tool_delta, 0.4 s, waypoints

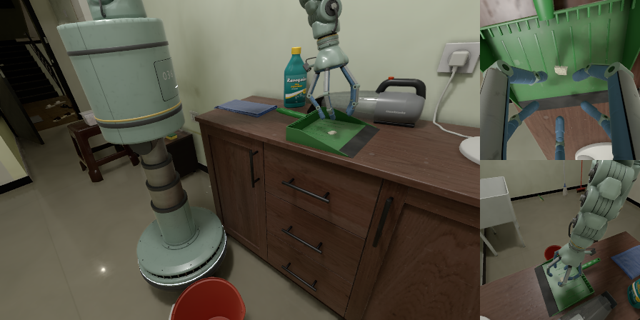R 288 254 690, 16 96 -23, 93 -22 -28, 70, tips 0 -42 192, 40 -13 191, 24 33 192, -24 33 191, -39 -13 191. Camera 1129, -4 50 87, 100 9 0

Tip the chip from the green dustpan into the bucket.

R507482453518505511501t500500500i500500500m500500500r500500500l500500500
